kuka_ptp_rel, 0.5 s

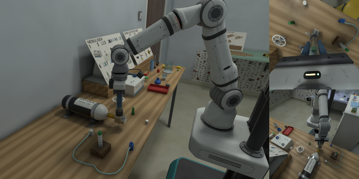R joints -31 22 100 0 58 5, 503 267 141, 1 0 -100, -44 90 0, 29. Torso joints 379. Camera 192 828 532, 35 -82 -45, -91 -41 4

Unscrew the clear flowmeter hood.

PTP_REL {A1 -0.13, A2 -0.15, A3 0.17, A4 -0.28, A5 -0.18, A6 -59.23}
GRIP(0.0)
